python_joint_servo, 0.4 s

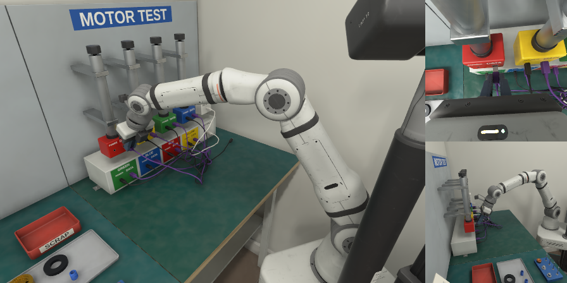R joints -51 29 76 -13 45 24, 535 525 176, 44 28 -85, 55 -84 0, 14. Torso joints 329. Base. Camera -269 484 616, 83 -26 -49, -30 -95 0
arm.servo_j([-0.885, 0.514, 1.324, -0.224, 0.791, 0.423])
arm.gripper.move(0.014)
torso.move(0.329)
base.move(0.000, 0.000, 0.000)

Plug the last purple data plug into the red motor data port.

arm.servo_j([-0.880, 0.545, 1.274, -0.216, 0.807, 0.410])
arm.gripper.move(0.000)
